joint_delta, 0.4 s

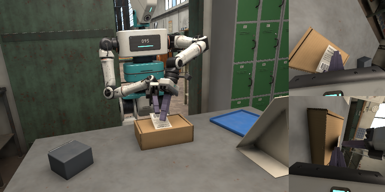R joints 13 3 -51 104 -45 -76 -33, 539 -54 117, 90 -16 -40, 41 0 91, 0. L joints 87 9 -103 64 -93 47 -76, 628 -53 122, 34 -36 -87, 62 -61 49, 0. Torso joints 394. Base. Camera 1388 -295 460, -94 20 -28, 23 97 -6

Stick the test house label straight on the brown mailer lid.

R491506496489492513518499 L469479491467486474491500 B500500500
